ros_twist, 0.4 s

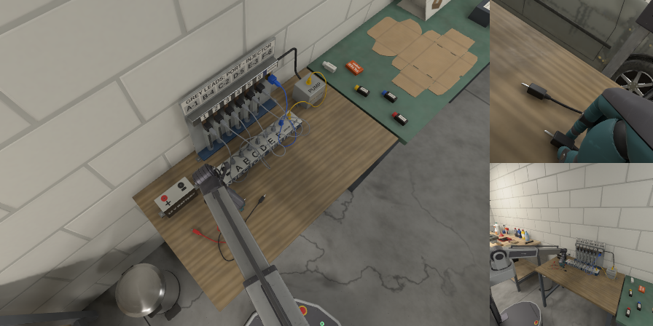R 700 -101 795, 5 -17 -98, -96 -28 0, 0, tips 16 40 122, 15 65 122, 6 36 86, -8 31 76, -18 32 69. Base. Camera 362 40 1949, 38 -20 -90, -50 -87 -2

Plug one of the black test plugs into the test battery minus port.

twist: {linear: {x: 0.001, y: 0.000, z: 0.006}, angular: {x: -0.02, y: -0.01, z: 0.46}}
gripper: {position: 0.000}
thumb: {thumb_x: 0.000, thumb_y: 0.003, thumb_z: -0.001}
index: {index_x: 0.000, index_y: 0.000, index_z: 0.000}
middle: {middle_x: 0.000, middle_y: -0.003, middle_z: -0.007}
ring: {ring_x: 0.000, ring_y: -0.002, ring_z: -0.008}
little: {little_x: 0.001, little_y: -0.003, little_z: -0.011}
cmd_vel: {linear: {x: 0.000, y: 0.000}, angular: {z: 0.000}}
